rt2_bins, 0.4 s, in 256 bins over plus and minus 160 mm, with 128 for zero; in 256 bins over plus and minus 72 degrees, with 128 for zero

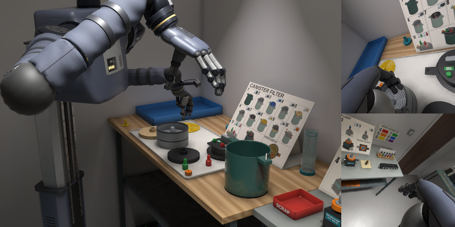R 448 -278 1362, 0 0 -100, 100 0 0, 96, tips 15 -12 123, 21 106 124, 4 106 125, -13 107 122, -28 104 102. L 207 510 1029, -1 -1 -100, -13 -99 1, 33, tips 15 -23 124, 24 -71 125, 6 -71 125, -10 -40 66, -21 -39 60. Base. Camera 667 -1116 1578, -29 91 -31, 95 31 -1

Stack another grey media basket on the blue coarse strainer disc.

0 128 128 128 128 128 128 0 128 128 128 128 128 128 128 128 128 128 128 128 128 128 128 79 169 101 128 127 152 168 128 128 128 128 128 128 128 128 128 128 128 128 128 128 128 128 128 128
